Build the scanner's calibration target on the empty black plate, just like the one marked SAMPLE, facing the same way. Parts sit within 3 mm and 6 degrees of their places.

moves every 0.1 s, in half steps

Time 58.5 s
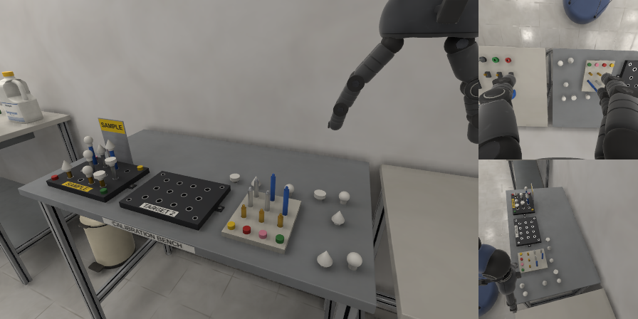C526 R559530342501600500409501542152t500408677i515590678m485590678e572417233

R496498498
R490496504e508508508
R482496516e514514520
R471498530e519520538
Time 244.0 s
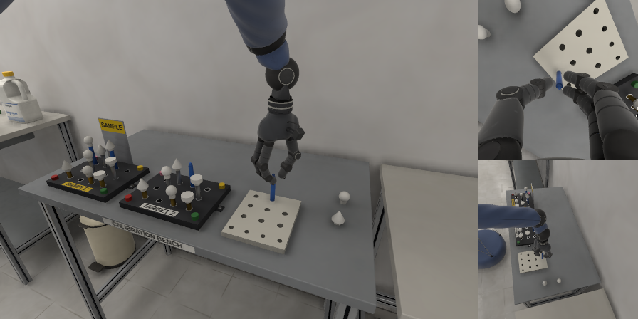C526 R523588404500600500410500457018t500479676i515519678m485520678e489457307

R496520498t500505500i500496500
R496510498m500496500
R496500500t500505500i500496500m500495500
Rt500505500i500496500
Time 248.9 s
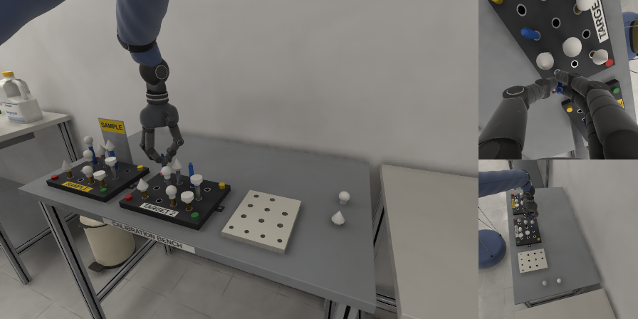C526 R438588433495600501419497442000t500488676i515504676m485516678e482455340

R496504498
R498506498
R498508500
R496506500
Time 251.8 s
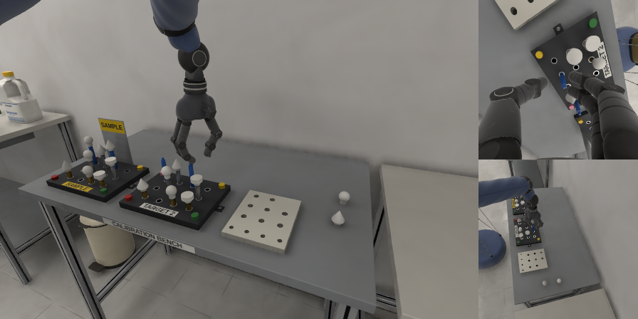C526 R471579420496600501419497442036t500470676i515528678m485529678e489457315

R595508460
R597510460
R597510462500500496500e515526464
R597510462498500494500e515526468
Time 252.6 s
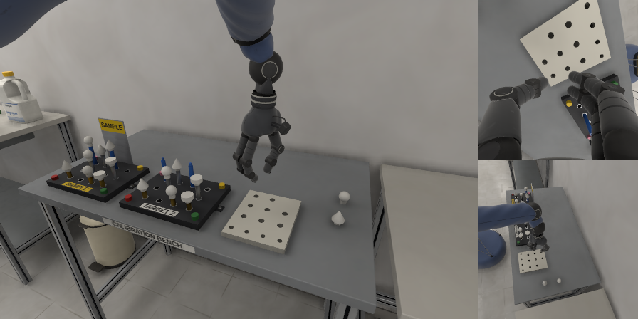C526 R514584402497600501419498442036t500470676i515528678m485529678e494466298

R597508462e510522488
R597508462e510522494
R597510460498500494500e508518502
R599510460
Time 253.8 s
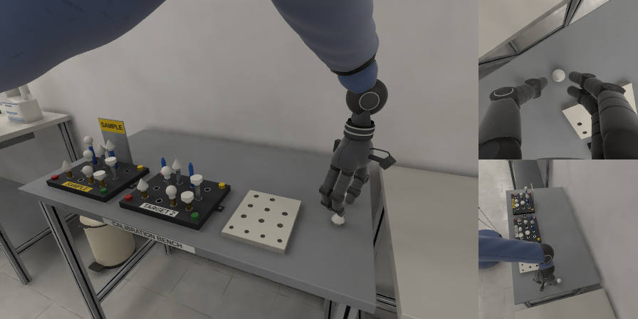C526 R563597383499600500419500441036t500470676i515528678m485529678e498476299

hold
hold
hold
R496508502
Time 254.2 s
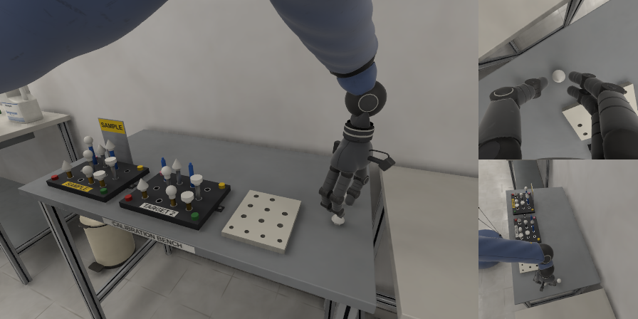C526 R563597383500600500419500442036t500470676i515528678m485529678e498476299

R496522504
R496534504
R496540502e512530512
R496532498e512530508
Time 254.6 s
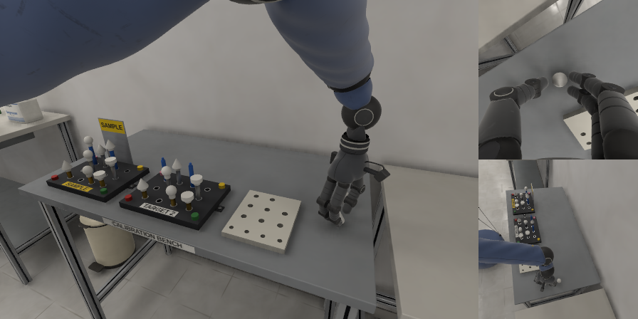C526 R563606384500600500419500441036t500470676i515528678m485529678e499479300

R498520498t500504500i500496500m500495500
R498510498t500505500i500495500m500494500
R496504498t500505500i500495500m500494500
Rt500505500i500495500m500494500
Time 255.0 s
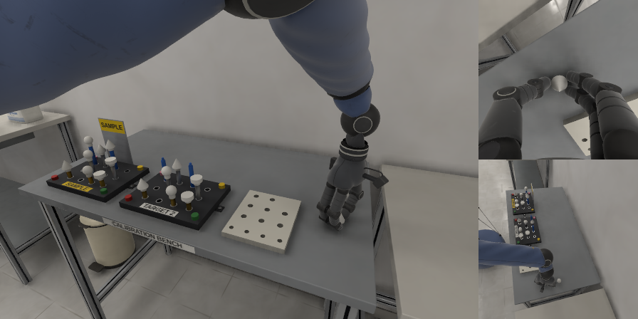C526 R563609384500600500419500441026t500475676i515523678m485523678e500481300

Rt500505500i500495500m500494500
Rt500499500i500495500m500499500
Rt500502499i500499499m500497499
Rt500505498i500498499m500495498
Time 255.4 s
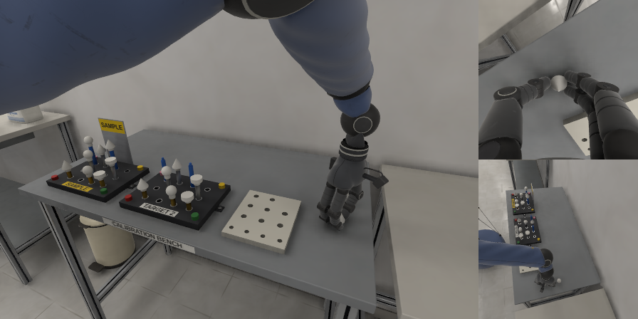C526 R563609384500600500419500441024t500475677i515521678m485521679e500482300

Rt500509497i500496498m500494498
Rt500509497i500495498m500493498
hold
R496494500
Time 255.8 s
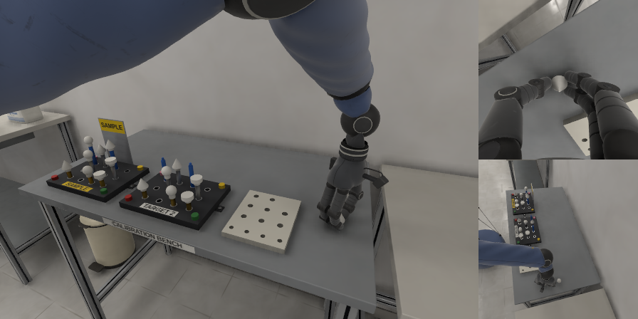C526 R563609384500600500419500441022t500477676i515521678m485521678e500482300

R494480500
R488464504
R466450513
R440444521
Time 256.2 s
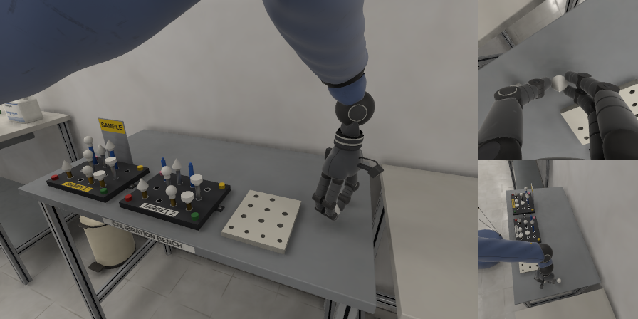C526 R558601386500600501419500441022t500477676i515521678m485521678e499478299

R421446529
R411454534498500500500
R405462536e494484508
R403466538
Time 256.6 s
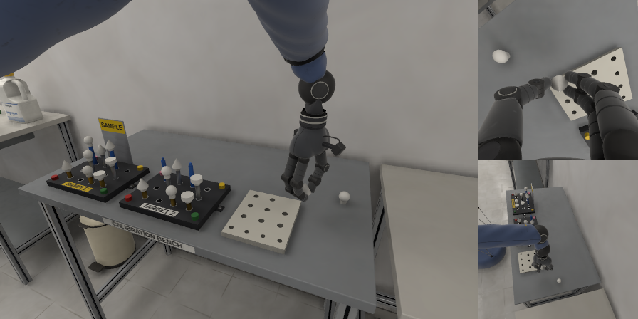C526 R539592394501600500419501442022t500477676i515521678m485521678e497472297

R403470534
R401470536
R401470538
R401470538500500504500e494486524
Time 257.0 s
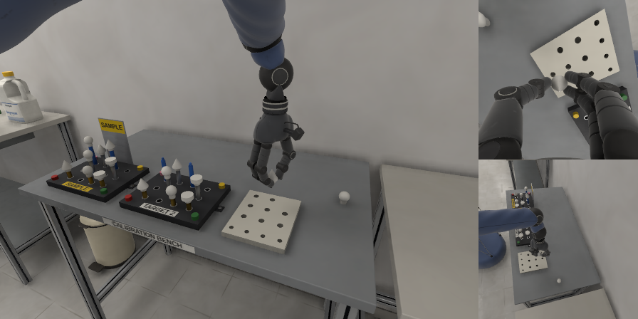C526 R518586402501600500419501442022t500477676i515521678m485521678e494467299

R403472536e494488526
R403474536e491484530
R401472536e489480534
R401470536e489480536
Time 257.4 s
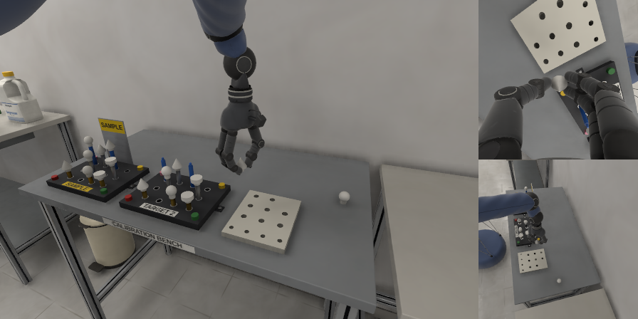C526 R497581410501600500419500442022t500477676i515521678m485521678e492462305

R401470538e487480538
R401474538e485480542
R401478538e485480546
R401482536e485482548
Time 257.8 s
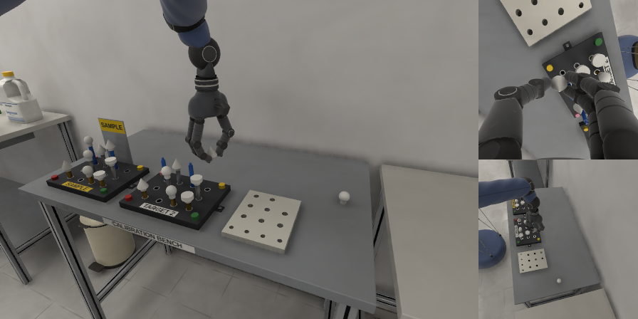C526 R476576419501600500419500442022t500477676i515521678m485521678e488456314

R407490534e485488548
R421500531e489494546
R446514519500500504500e497506534
R472520510e506514520
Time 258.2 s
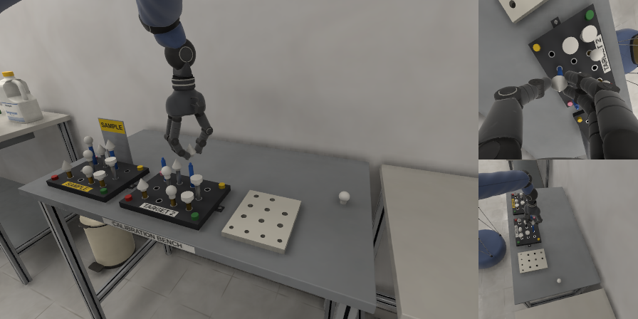C526 R461578424500600499419499442022t500477676i515521678m485521678e484453324

R490518502
R496510500
hold
hold
hold
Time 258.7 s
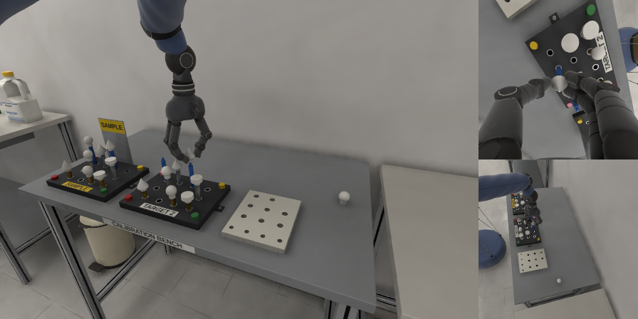C526 R461580425499600500419499442022t500477676i515521678m485521678e485454325

R498500498
R496504498502500502500
R496506498504500502500
R498506498
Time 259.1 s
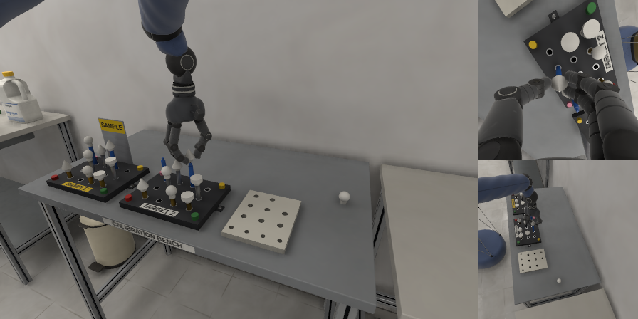C526 R461582425498600501419499442022t500477676i515521678m485521678e486456324

R496506498
R496506500
R496506500
R498504498
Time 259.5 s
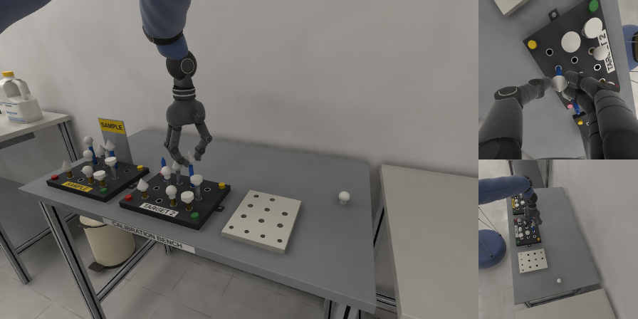C526 R461583425498600501419499442022t500477676i515521678m485521678e487457324

R498504498
R498506498
hold
R496500500
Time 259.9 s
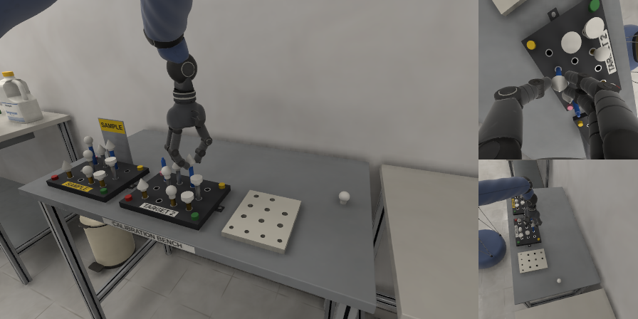C526 R461585424498600501419499442022t500477676i515521678m485521678e487457325

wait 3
Rt500505499i500497500m500495499
R498496498t500501500i500499500m500499500
Rt500499500i500501500m500501500
Rt500497500i500502500m500503500
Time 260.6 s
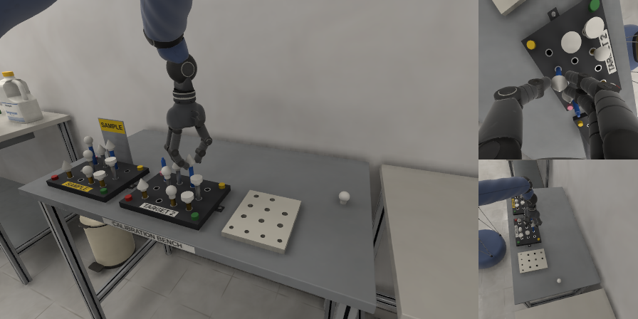C526 R461585424498600501419499442024t500475677i515522678m485522679e487457325

Rt500496500i500504500m500504500
Rt500495500i500506500m500507500
Rt500497500m500505500
Rm500503499
